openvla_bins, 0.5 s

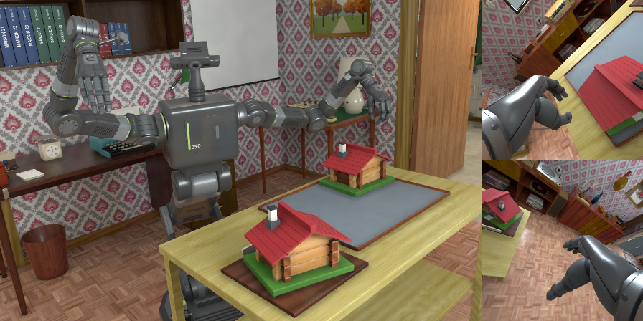R -371 -151 1128, 7 95 31, 38 26 -89, 96, tips 15 -12 123, 21 106 124, 4 106 125, -13 107 122, -28 104 102. L 553 -172 1694, 7 95 31, -52 -23 82, 33, tips 15 -23 124, 24 -71 125, 7 -71 125, -10 -40 66, -21 -39 59. Base. Camera 1445, -7 -95 -31

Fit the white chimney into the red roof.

done
